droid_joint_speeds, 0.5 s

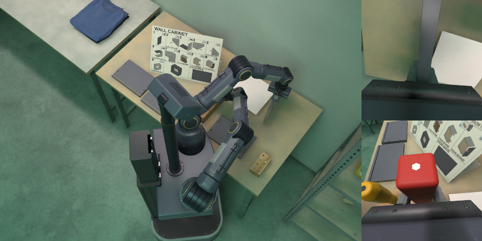R joints -49 92 24 50 18 47 89, 217 443 138, -53 55 -64, 72 69 0, 42. L joints 6 48 -17 73 -8 55 43, 560 358 140, -1 0 -100, -82 58 0, 16. Torso joints 573. Base. Camera 15 -620 1924, 0 45 -89, 99 -9 -4

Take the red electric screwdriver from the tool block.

[-0.03, -0.25, -0.02, 0.09, 0.02, 0.08, 0.15, 0.71, 0.00, 0.00, 0.00, 0.00, 0.00, 0.00, 0.00, 1.00, 0.000, 0.000, 0.000, 0.000]
